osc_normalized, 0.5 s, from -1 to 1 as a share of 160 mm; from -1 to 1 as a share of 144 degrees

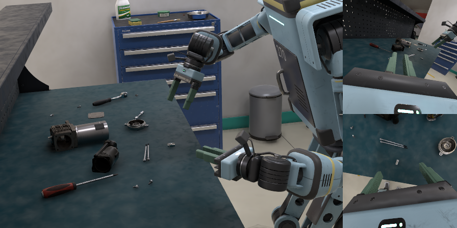R 437 -133 151, 43 20 -88, 44 -90 1, 100. L 403 310 156, 72 -70 0, -70 -72 0, 18. Base. Camera 529 1483 697, -4 -94 -34, -100 6 -5

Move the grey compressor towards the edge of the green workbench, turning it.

[0.000, 0.000, 0.000, 0.000, 0.000, 0.000, -0.82, 0.000, 0.000, 0.000, 0.000, 0.000, 0.000, 0.67, 0.167, 0.025, 0.038]
